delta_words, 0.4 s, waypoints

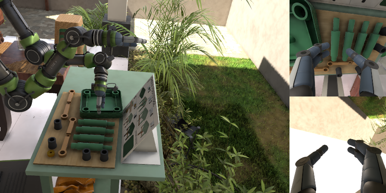R 16 422 1007, 86 20 46, -50 40 76, 49, tips 0 -34 146, 12 33 147, -12 33 147. L -141 826 1088, 0 99 -10, 1 -10 -99, 41, tips 0 30 145, 12 -29 147, -12 -29 147. Base. Camera 950, 6 56 83, 99 -10 0

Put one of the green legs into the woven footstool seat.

R down 43 open 1t500500500i500500500m500500500 L down 48 open 1t500500500i500500500m500500500 B500500500
